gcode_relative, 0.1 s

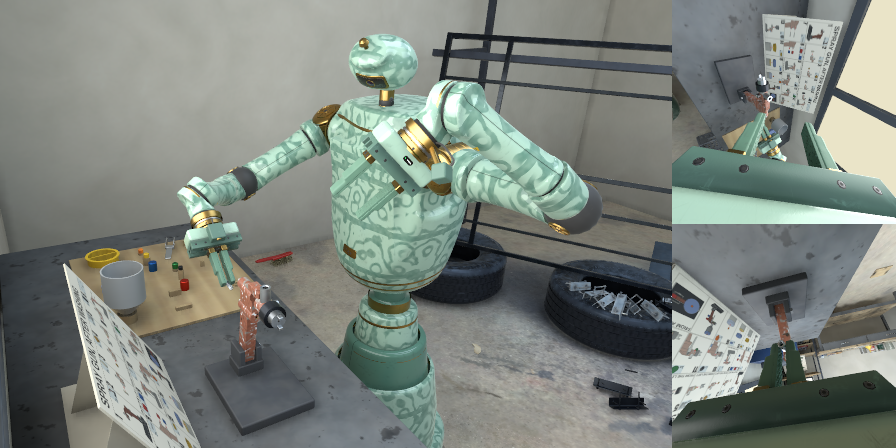R 531 94 174, 1 77 -63, -100 1 0, 7. L 439 402 434, 62 -35 -71, 70 -18 70, 52. Base. Camera 887 1039 708, -51 -77 -37, -84 54 4

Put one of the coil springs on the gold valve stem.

T1 G91 G1 X0.9 Y10.8 Z-0.1 A0.0 B0.0 C0.0 S0.0
